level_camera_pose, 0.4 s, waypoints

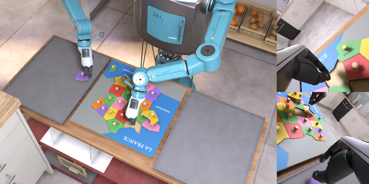R -221 1205 981, 0 100 0, 7 0 -100, 14, tips 15 26 124, 15 68 126, 6 43 74. L -6 1217 719, 10 99 6, 32 -9 94, 0, tips 15 -41 125, 17 -54 126, 6 -44 74. Base. Camera 1281, 1 81 58, 100 -1 0
R445801495500600500507500400014t500500500i500500500m500500500 L498804430510599506532491594000t500500500i500500500m500500500 B500500500

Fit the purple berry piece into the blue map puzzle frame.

R442801497500600500500500400014 L500801431507600504538494592000t500507500i499494500m500500499
